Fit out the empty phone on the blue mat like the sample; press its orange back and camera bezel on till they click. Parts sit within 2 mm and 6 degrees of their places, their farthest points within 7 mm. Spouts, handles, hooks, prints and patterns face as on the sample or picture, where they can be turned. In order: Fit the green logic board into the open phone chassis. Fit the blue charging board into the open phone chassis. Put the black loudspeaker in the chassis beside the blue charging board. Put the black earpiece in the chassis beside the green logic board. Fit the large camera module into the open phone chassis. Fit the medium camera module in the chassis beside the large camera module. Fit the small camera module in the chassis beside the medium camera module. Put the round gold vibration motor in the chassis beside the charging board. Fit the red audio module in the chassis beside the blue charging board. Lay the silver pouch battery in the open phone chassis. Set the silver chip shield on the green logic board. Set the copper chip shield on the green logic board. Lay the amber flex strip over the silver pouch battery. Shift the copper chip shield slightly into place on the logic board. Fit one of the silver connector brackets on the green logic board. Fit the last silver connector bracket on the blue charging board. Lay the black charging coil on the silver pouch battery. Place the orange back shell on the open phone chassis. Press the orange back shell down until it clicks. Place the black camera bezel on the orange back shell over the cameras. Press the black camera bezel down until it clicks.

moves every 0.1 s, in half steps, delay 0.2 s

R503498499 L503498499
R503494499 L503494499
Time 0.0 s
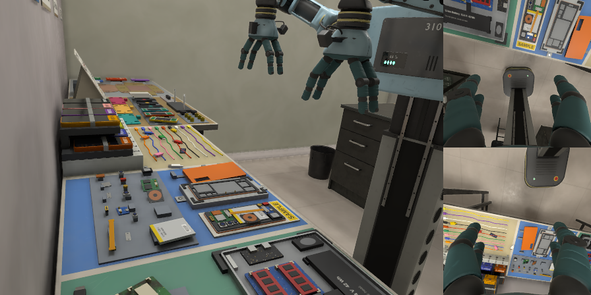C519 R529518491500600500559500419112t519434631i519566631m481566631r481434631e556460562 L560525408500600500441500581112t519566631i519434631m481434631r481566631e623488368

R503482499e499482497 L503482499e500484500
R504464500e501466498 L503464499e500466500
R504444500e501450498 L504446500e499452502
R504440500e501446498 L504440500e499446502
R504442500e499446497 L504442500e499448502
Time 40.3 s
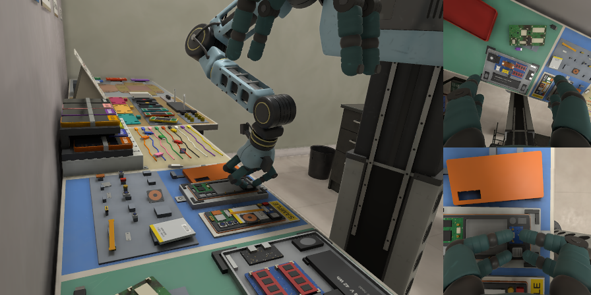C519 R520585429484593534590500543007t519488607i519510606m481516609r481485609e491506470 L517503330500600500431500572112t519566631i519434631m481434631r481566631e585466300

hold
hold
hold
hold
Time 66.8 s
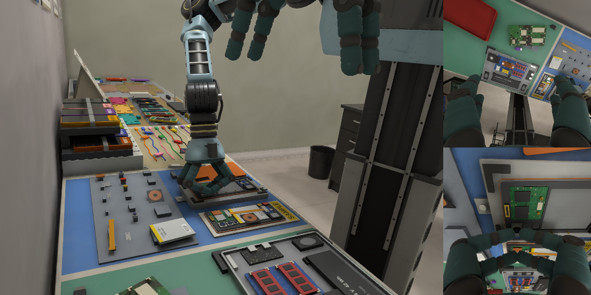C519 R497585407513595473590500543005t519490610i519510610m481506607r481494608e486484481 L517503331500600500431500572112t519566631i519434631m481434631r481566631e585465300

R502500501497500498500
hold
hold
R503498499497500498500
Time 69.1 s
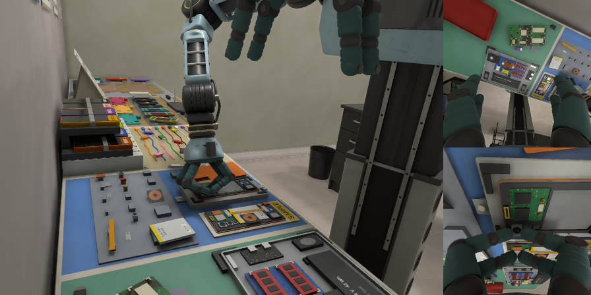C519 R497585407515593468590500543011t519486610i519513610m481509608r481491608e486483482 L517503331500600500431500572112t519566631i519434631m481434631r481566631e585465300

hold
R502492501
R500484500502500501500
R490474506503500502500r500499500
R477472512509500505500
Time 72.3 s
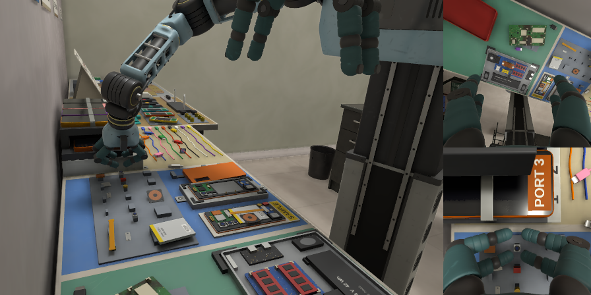C519 R439582440485593534591500540011t519486610i519513609m481512609r481487609e481486473 L517503331500600500431500572112t519566631i519434631m481434631r481566631e585465300

R503514499
R504510500
hold
hold
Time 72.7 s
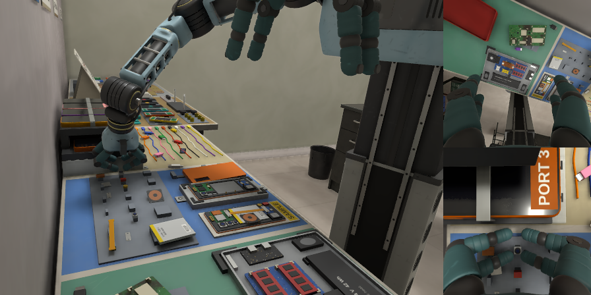C519 R439585440485593534591500540011t519486610i519513609m481512609r481487609e481487471 L517503331500600500431500572112t519566631i519434631m481434631r481566631e585465300

hold
Rt500506499i500495500m500495500r500505500
hold
Rt500506499i500495500r500505500
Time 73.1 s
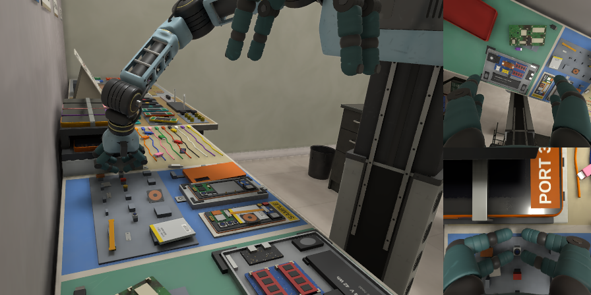C519 R439586440485593534591500540011t519487610i519513609m481512609r481487609e481487471 L517503331500600500431500572112t519566631i519434631m481434631r481566631e585465300

Rt500505500i500495500m500495500r500505500
Ri500495500m500501500r500500499
R502500501t500500499i500499499m500498498r500502498
R502498501i500499498m500497497r500503497
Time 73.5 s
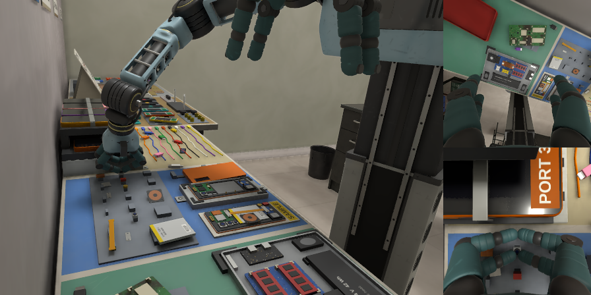C519 R439586440485593534591500540000t519494609i519507610m481509610r481491610e481487471 L517503331500600500431500572112t519566631i519434631m481434631r481566631e585465300

R503490499m500497498
R504480498
R512472495500508500500t500502499i500497498m500495497r500505497
R526468491500516500500t500501499i500498498m500496497r500504497
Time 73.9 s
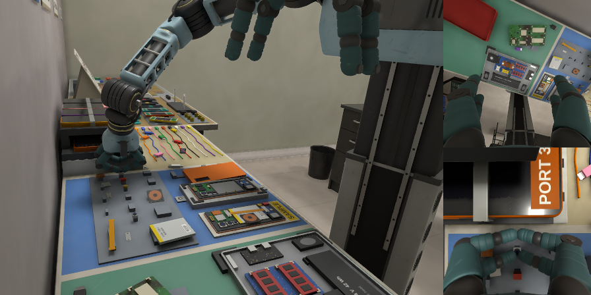C519 R439585440485593534591500540000t519493608i519507608m481509609r481491609e481487472 L516503331500600500431500572112t519566631i519434631m481434631r481566631e585465300

R544472483500528500500t500501500i500500499m500497498r500503498
R559478476500536500500
R569486472500544500500
R572492470501546498500
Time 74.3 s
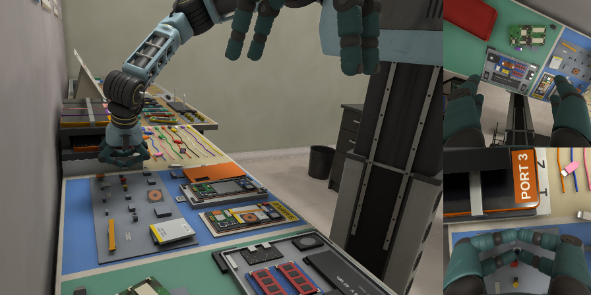C519 R443581438488593535595500531000t519494608i519507608m481509609r481491609e481485473 L517503331500600500431500572112t519566631i519434631m481434631r481566631e585465300

R571496471501548498500
R571498471501548498500t500501499i500497498m500495497r500505497
R568500474500550500500t500502498i500496497m500494496r500506496
R566500473500550500500t500501499i500498499m500496497r500504497
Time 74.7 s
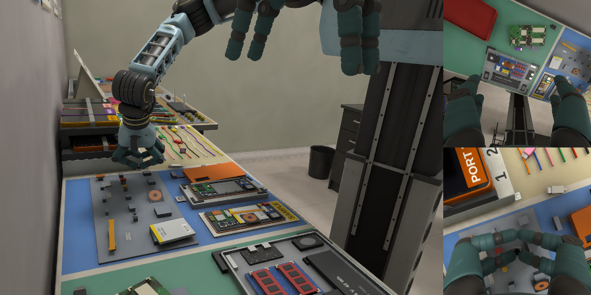C519 R456580433499593537600500502000t519494608i519508608m481509609r481491609e481487472 L517503331500600500431500572112t519566631i519434631m481434631r481566631e585465300

R565500475500550500500t500499500i500499500m500497498r500503498
R565498475501548498500
R565498475501548498500
R565498475501548498500t500501500
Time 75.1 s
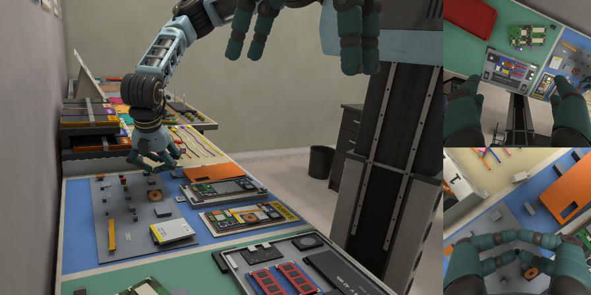C519 R466580429508593536597501477000t519493608i519507608m481509609r481491609e481488472 L517503331500600500431500572112t519566631i519434631m481434631r481566631e585465300

R565498475500548500500t500502499i500497498m500495497r500505497e499502497
R564498476500548500500t500503498i500496497m500494496r500506496
R565498475500548500500t500501499i500498499m500496497r500504497
R568498474498550499500t500500501i500501500m500497498r500503498
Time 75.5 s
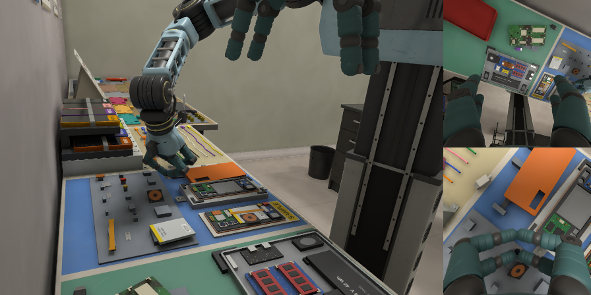C519 R478580425519593532585501448000t519494608i519506608m481509609r481491609e482489471 L517503331500600500431500572112t519566631i519434631m481434631r481566631e585465300

R570500473498550499500t500500501i500501500
R570498473498550499500
R573500472500548500500t500501499i500498499m500496498r500504498
R573502472500546500500t500502498i500496497m500494496r500506496
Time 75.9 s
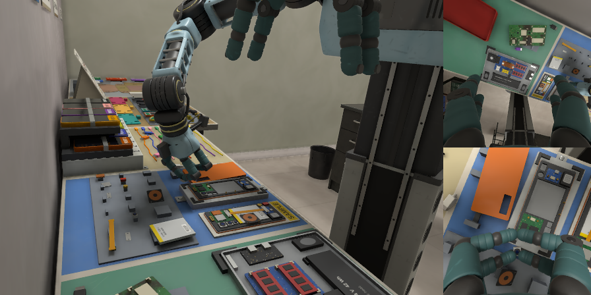C519 R489580420527593525567500426000t519493609i519508608m481509609r481491609e482490472 L517503331500600500431500572112t519566631i519434631m481434631r481566631e585465300

R569506475500540500500
R558510478498532499500t500501499i500498499m500496497r500504497
R540514486498522499500t500500501i500500501m500497498r500503498
R523518492t500500501
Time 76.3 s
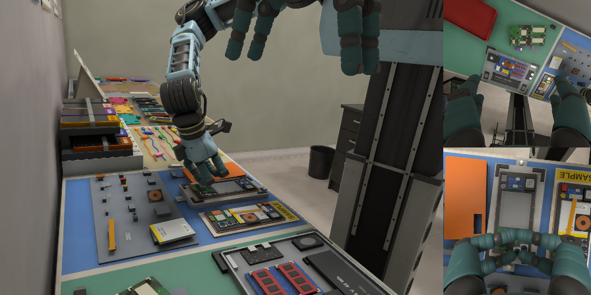C519 R500581416532593518548501412000t519494608i519507607m481509609r481491609e483491472 L517503331500600500431500572112t519566631i519434631m481434631r481566631e585465300

Rt500500499
R504508500500502500500t500500499i500499499
hold
Rt500502499i500497498m500495497r500505497
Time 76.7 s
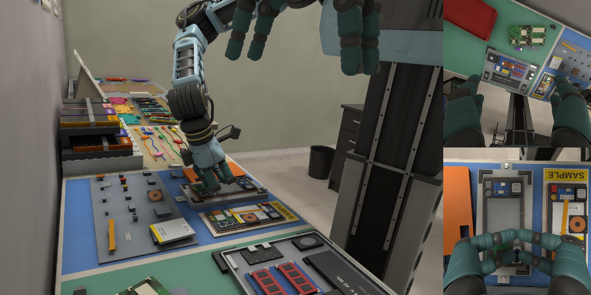C519 R503583415534593516543500410000t519493608i519507608m481509609r481491609e484493472 L517503331500600500431500572112t519566631i519434631m481434631r481566631e585465300

Rt500503498i500496497m500494495r500506495
Rt500501499i500498499m500496497r500504497
Rt500500501i500501500m500497498r500503498
Rt500500501i500501500
Rt500501500
Rt500501499i500498499
Rt500502498i500496497m500494496r500506496
Rt500502498
Rt500500499i500499500m500497498r500503498
Rt500499500
hold
Rt500501500
Rt500502499i500498498m500496497r500504497
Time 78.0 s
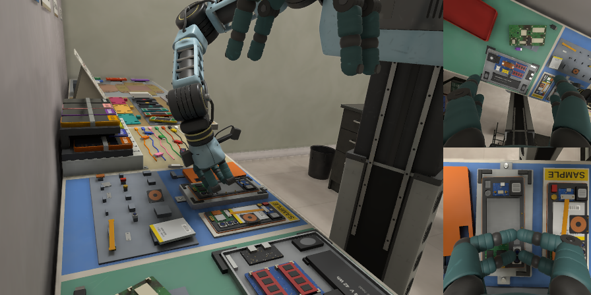C519 R503583415534593516543500410000t519493608i519507608m481509609r481491609e484493472 L517503331500600500431500572112t519566631i519434631m481434631r481566631e585465300

Rt500503498i500497497m500494495r500506495
Rt500502499i500498498m500495496r500505496
Rt500500501i500500501m500497498r500503498
Rt500500501i500500501
hold
Rt500500499i500499499
hold
Rt500502498i500497498m500495497r500505497
Rt500503498i500496497m500494496r500506496
Rt500501499i500498499m500496497r500504497
R502500501t500500501i500501500m500497498r500503498
R502502501t500500501
R502504501t500501500i500500499
R502504501t500501499i500498499
R502506501t500502498i500496497m500494496r500506496
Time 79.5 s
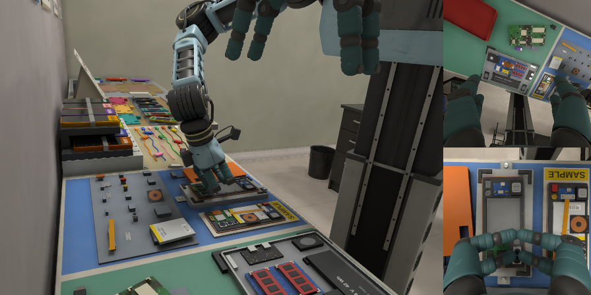C519 R503584415534593516543500410000t519493609i519508608m481509609r481491609e484493472 L517503331500600500431500572112t519566631i519434631m481434631r481566631e585465300

Rt500501499i500497499m500495497r500505497
R501504498t500500499i500499500m500497498r500503498
R500502496t500499500
R503500499t500501500
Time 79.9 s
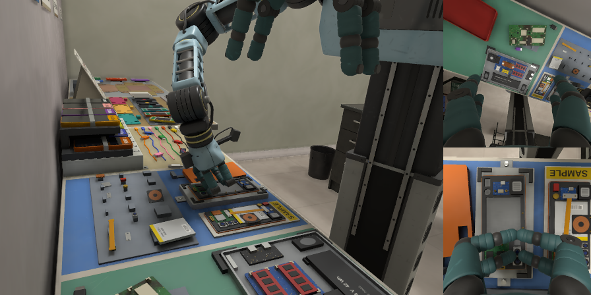C519 R503585415534593516543500410000t519494608i519507608m481509609r481491609e484494472 L517503331500600500431500572112t519566631i519434631m481434631r481566631e585465300

R502498504t500501500
R504498505
R502498501i500500499
hold
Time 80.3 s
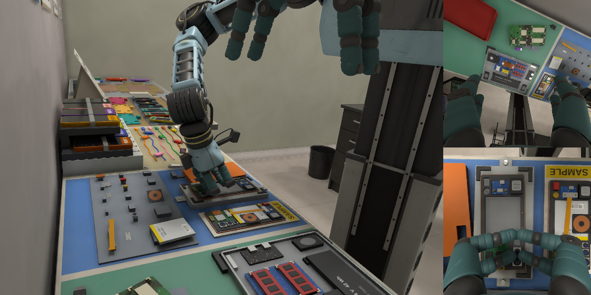C519 R503585415534593516543500410000t519493608i519507608m481509609r481491609e484493472 L517503331500600500431500572112t519566631i519434631m481434631r481566631e585465300

hold
Ri500498499
R503500499t500502498i500496498m500494496r500506496
hold
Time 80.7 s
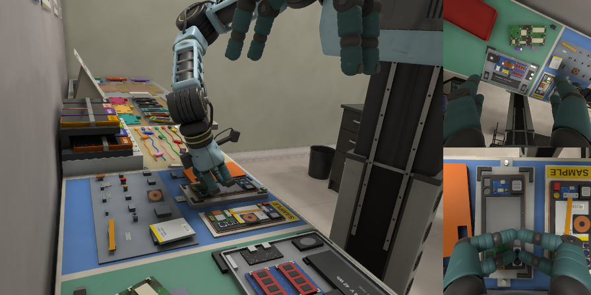C519 R503585415534593516543500410000t519493608i519507608m481509609r481491609e484494472 L517503331500600500431500572112t519566631i519434631m481434631r481566631e585465300

Rt500501500i500499500m500497498r500503498
Rt500500501i500501500
hold
Rm500498498r500502498
Rt500497500i500503500m500501499r500499499
Rt500493500i500506501m500505500r500496500
Rt500492500i500507501m500506500r500494500
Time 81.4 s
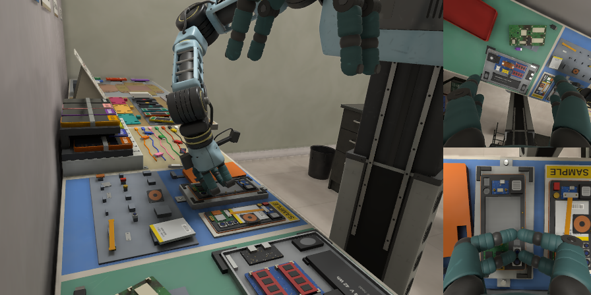C519 R503585415534593516543500410000t519493609i519508608m481509609r481491609e484494472 L517503331500600500431500572112t519566631i519434631m481434631r481566631e585465300

hold
hold
hold
hold
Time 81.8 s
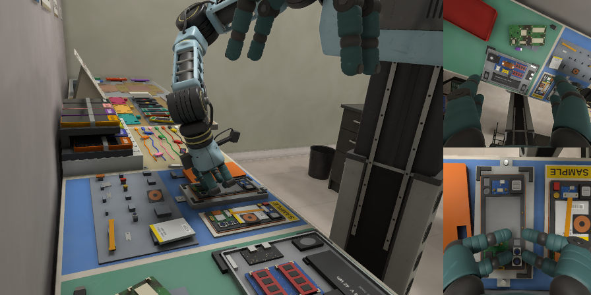C519 R503585415534593516543500410014t519485609i519515609m481515609r481485609e484494472 L517503331500600500431500572112t519566631i519434631m481434631r481566631e585465300

R503494499
R503488499
R501482498500496500500
R499480497499488502500
R496482495498478503500
R492484491497468505500
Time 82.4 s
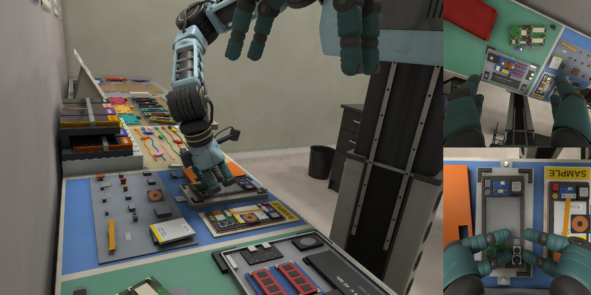C519 R503583415534593516544500410015t519485609i519515609m481515609r481485609e484493472 L517503331500600500431500572112t519566631i519434631m481434631r481566631e585465300

R487486486497462505500
R484488484496456507500
R484492484496454507500
R481494485493452508500
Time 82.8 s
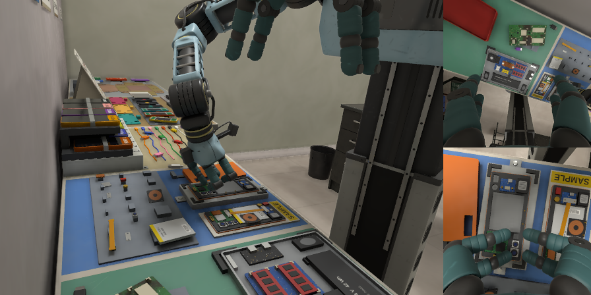C519 R501581413528594520559500419015t519485609i519515609m481515609r481485609e483493470 L517503331500600500431500572112t519566631i519434631m481434631r481566631e585465300

R484496484494454506500
R483496486494454506500
R484496484494454506500
R485498487493452505500
